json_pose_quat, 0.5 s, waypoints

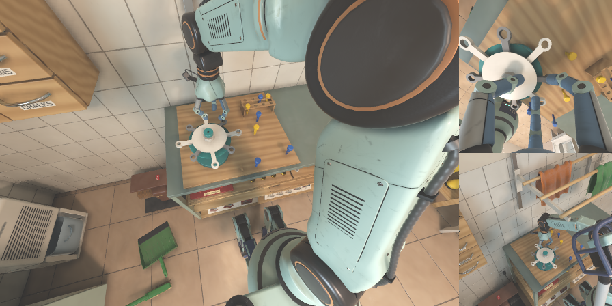R 457 151 185, 0 1 -100, 26 -97 -1, 44, tips 0 -30 146, 26 15 147, -26 15 147. Base. Camera 53 194 596, 48 -12 -87, -25 -97 0
{"arm": {"position": [0.457, 0.151, 0.185], "rotation": [0.003, -0.991, -0.131, 0.000], "gripper": 0.044, "thumb": [0.000, -0.030, 0.146], "index": [0.026, 0.015, 0.147], "middle": [-0.026, 0.015, 0.147]}, "base": [0.000, 0.000, 0.000]}

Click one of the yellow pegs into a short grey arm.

{"arm": {"position": [0.549, 0.098, 0.104], "rotation": [0.003, -0.997, 0.079, -0.002]}}
